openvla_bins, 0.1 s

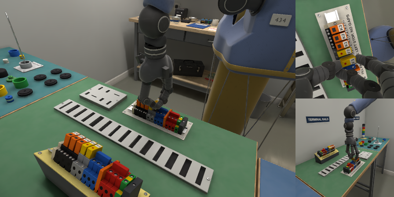R 33 13 571, 7 76 64, 78 -44 44, 4, tips 0 -16 173, 15 30 180, -15 -9 169. Camera 418, 5 -83 -56

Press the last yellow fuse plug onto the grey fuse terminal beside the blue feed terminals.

127 129 128 128 127 127 0 128 128 128 128 128 128 128 128 128
